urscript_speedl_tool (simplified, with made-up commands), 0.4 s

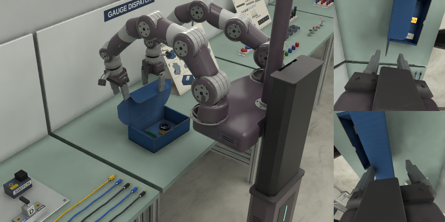R -47 955 1761, 0 100 -1, -76 1 65, 89. L -179 916 1608, 15 97 20, 75 2 -66, 50. Base. Camera 1174, 1 53 85, 100 -2 0

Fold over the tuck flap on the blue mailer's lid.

right: speedl(in_tool([0.001, -0.003, -0.001, -0.01, -0.01, 0.01]), a=5)
right: rq_move(226)
left: speedl(in_tool([0.001, 0.002, -0.001, 0.00, 0.00, 0.00]), a=5)
left: rq_move(119)
set_base([0.000, 0.000, 0.000])
